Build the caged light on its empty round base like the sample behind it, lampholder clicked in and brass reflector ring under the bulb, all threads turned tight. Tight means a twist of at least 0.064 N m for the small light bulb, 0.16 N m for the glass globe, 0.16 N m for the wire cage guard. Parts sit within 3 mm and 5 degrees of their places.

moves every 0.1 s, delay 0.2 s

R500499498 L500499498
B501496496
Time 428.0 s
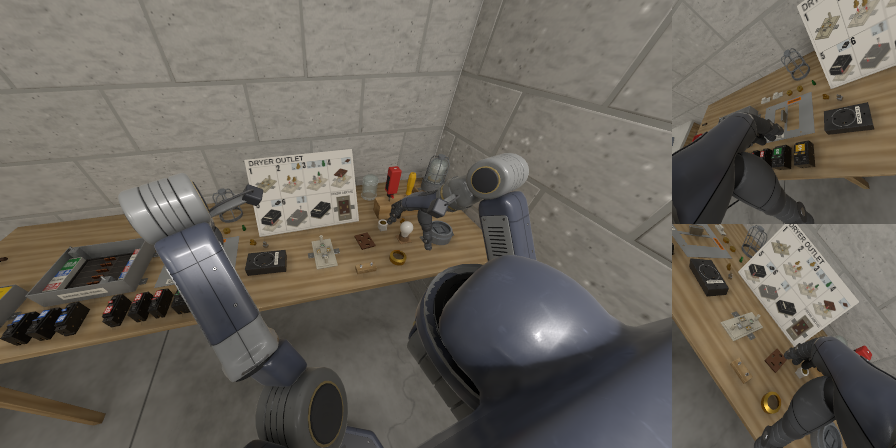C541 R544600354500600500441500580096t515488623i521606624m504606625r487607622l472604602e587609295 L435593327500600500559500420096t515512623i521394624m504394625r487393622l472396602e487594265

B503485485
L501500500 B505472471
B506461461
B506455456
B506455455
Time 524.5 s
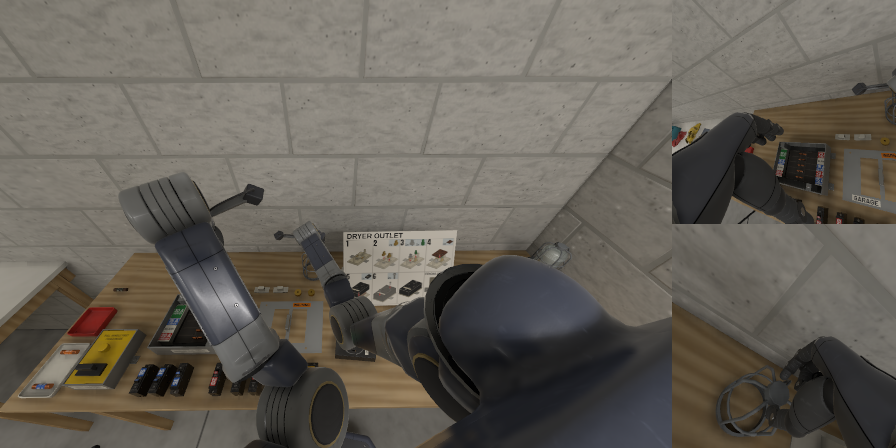C541 R473676403500600500506500600018t515523624i515569625m506543573r490540565l479539558e508624306 L436592327500600500559500420096t515512623i521394624m504394625r487393622l472396602e487594264

R500499499i500495500
Rt500500499i500499500
Rt501511498i501491497m500500499r500500499l500500499
Rt502521495i503482494m500500497r500500497l500500497
Rt502526493i504476491l501500497
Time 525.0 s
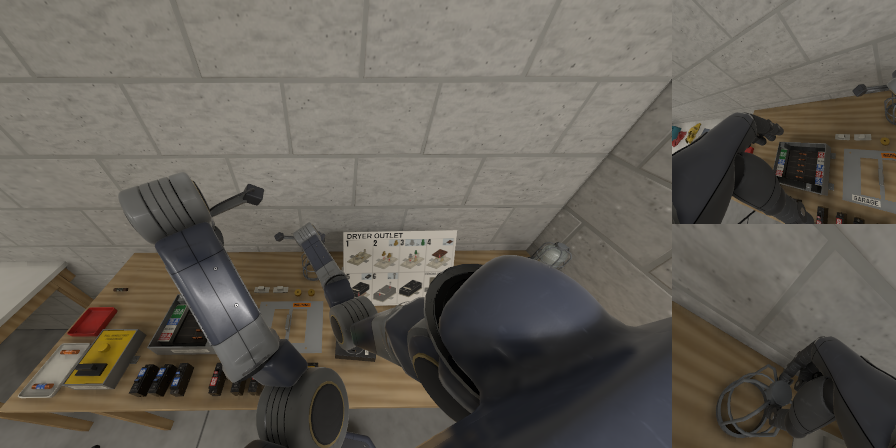C541 R473677403500600500506500600015t515524624i515566625m506543573r490540565l479539559e508624306 L436592327500600500559500420096t515512623i521394624m504394625r487393622l472396602e487594264

Rm500500497r500500497
Rm500500497r500500497l501501498
Rm500500497l500500498
Rm500500497r500500497l500500498
Rm500500497r500500497l500500498
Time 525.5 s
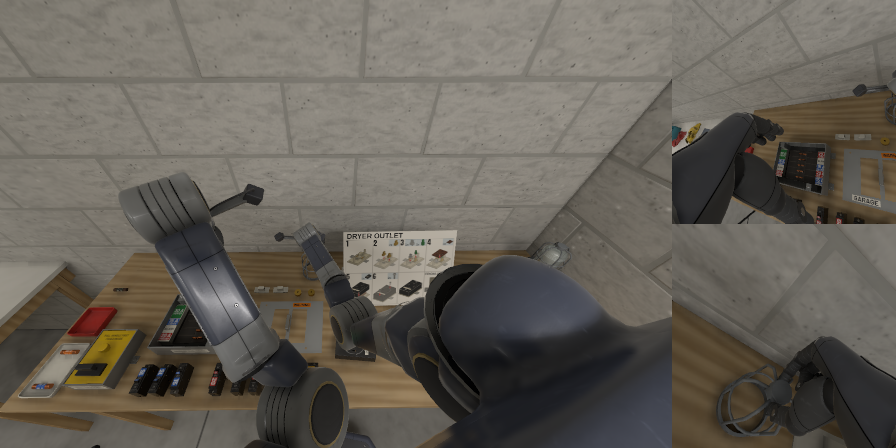C541 R473677403500600500506500600014t515525624i516565625m506543569r490540561l479540555e508624306 L436592327500600500559500420096t515512623i521394624m504394625r487393622l472396602e487594264

R500498498
Rm500500497r500501497l500501498
hold
hold
R500491498t503524492m500501498r499501499l500501499
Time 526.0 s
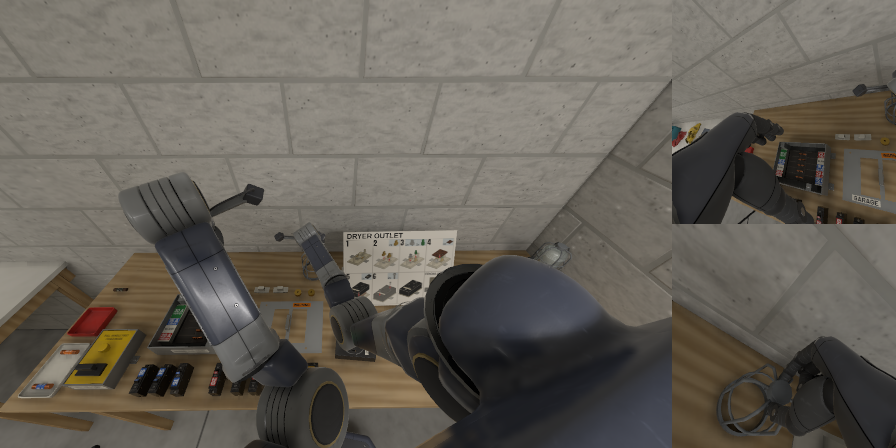C541 R473677403500600500506500600014t515525624i516565625m506544565r490541557l479540552e508624306 L436592327500600500559500420096t515512623i521394624m504394625r487393622l472396602e487594264

R500482498
R500470498
R500460498r500502499
R500454498
R500452498
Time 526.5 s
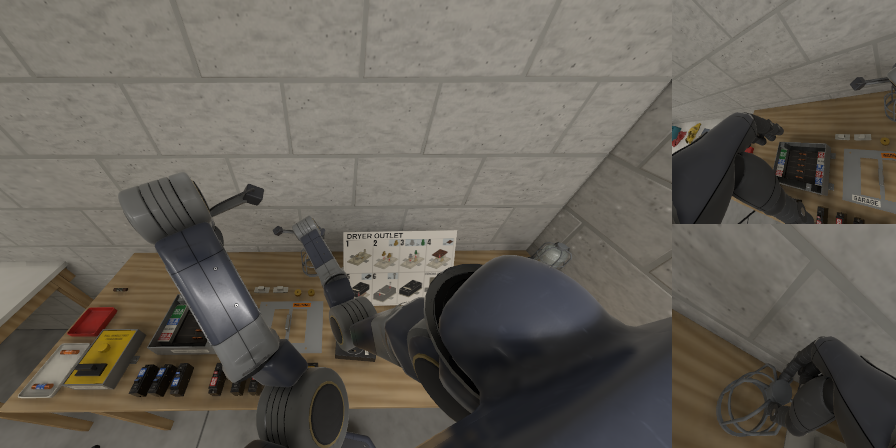C541 R473665403500600500506500600014t515526624i516566625m506545563r490542556l478541551e507624306 L436592327500600500559500420096t515512623i521394624m504394625r487393622l472396602e487594264

R499451497
R499452495
R500454487
R501459476
R502468462
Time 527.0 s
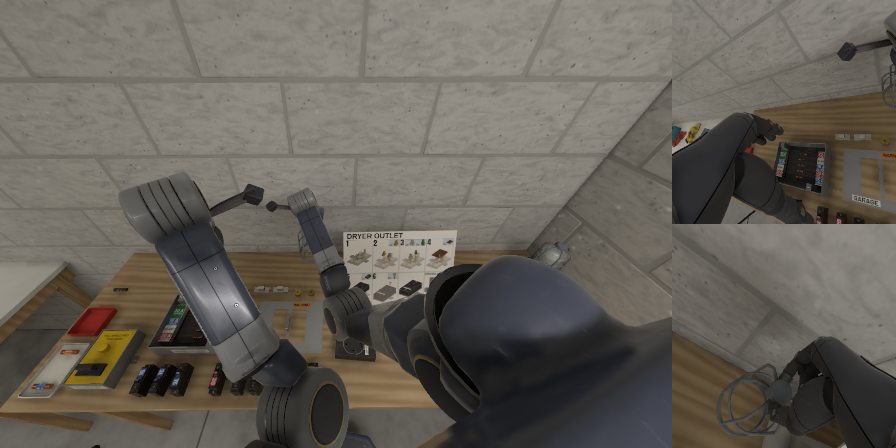C541 R473639400500600500506500600014t515526624i516566625m506545563r490543556l478541551e504620310 L436593327500600500559500420096t515512623i521394624m504394625r487393622l472396602e487594264

R502479450
R502489444
R502496443
R502500442
R502501443
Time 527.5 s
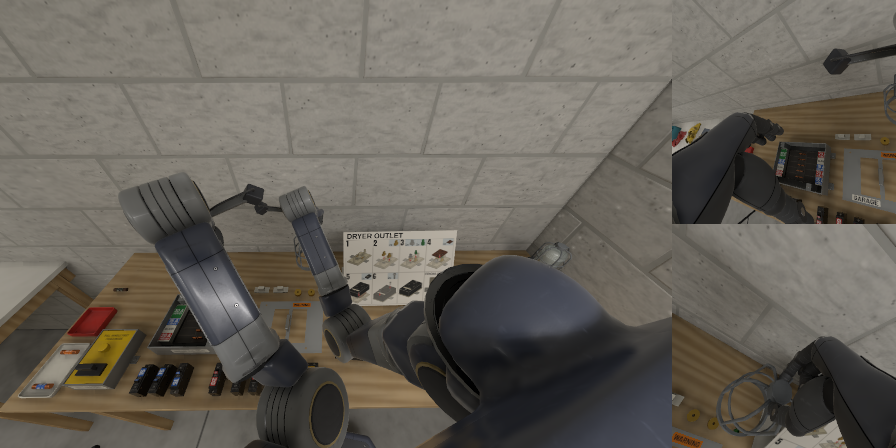C541 R474628375500600501506499600014t515526624i516566625m506545563r490543556l478541551e506628298 L436592327500600500559500420096t515512623i521394624m504394625r487393622l472396602e487594264

R502501450
R501500459
R501500472
R500500483
hold
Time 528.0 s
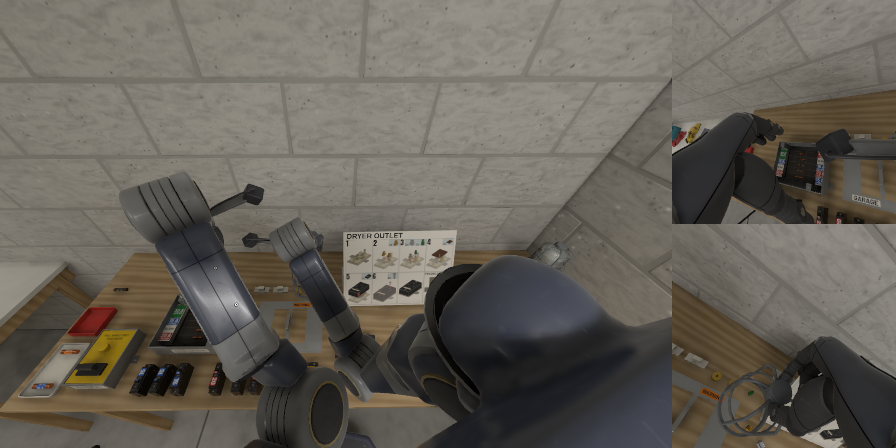C541 R475629352500600501506499600014t515526624i516566625m506545563r490543556l478541551e512634287 L436592327500600500559500420096t515512623i521394624m504394625r487393622l472396602e487594265

R500500497t504524493
hold
hold
hold
hold
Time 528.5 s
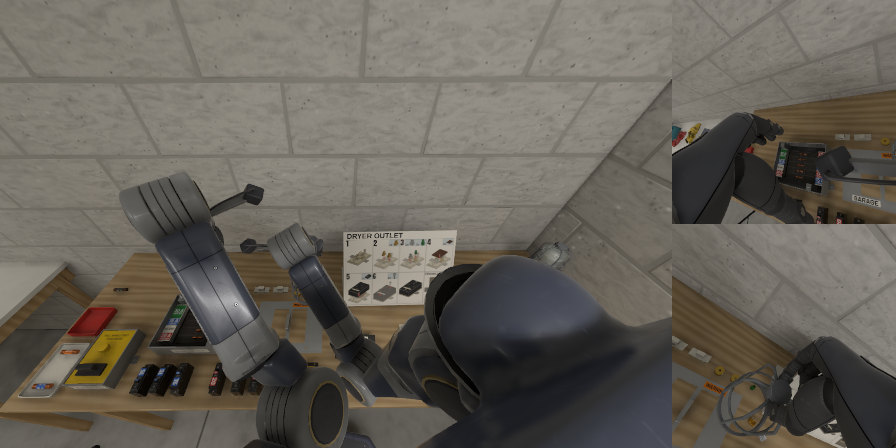C541 R475629349500600500506500600014t516525624i516565625m506545563r490543556l478541551e513634286 L436593327500600500559500420096t515512623i521394624m504394625r487393622l472396602e487594264

B500498498
B498493490
B495486479
B492479468
B489472458
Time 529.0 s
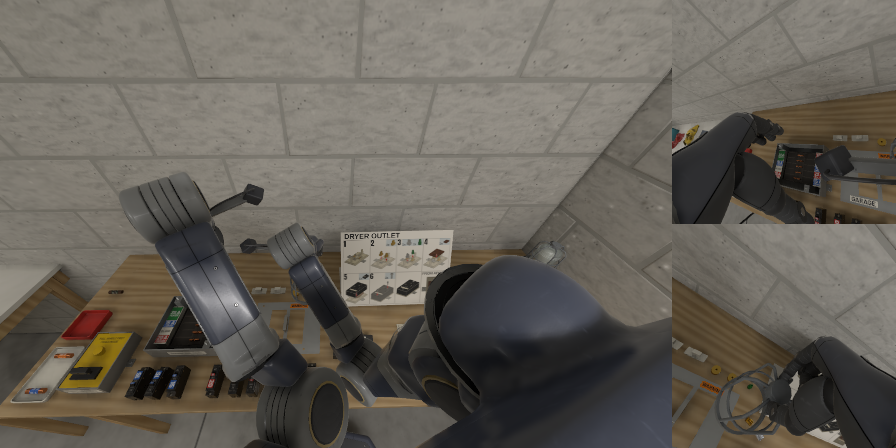C541 R476629350501600500506500600014t516525624i516565625m506545563r490543556l478541551e515634287 L436593327501600500559500420096t515512623i521394624m504394625r487393622l472396602e490594265

B486466449
B484461441
B483457435
B481454430
B480452426
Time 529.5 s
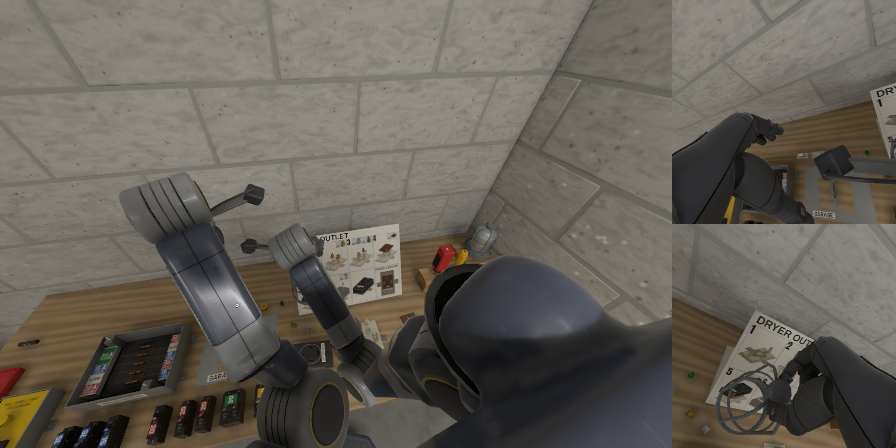C541 R475629349500600500506500600014t516525624i516565625m506545563r490543556l478541551e513634286 L436592327500600500559500419096t515512623i521394624m504394625r487393622l472396602e488594264

B479451424
B479450423
B479451424
L500499497 B480453427
Rt502524492i503477492 B481456432
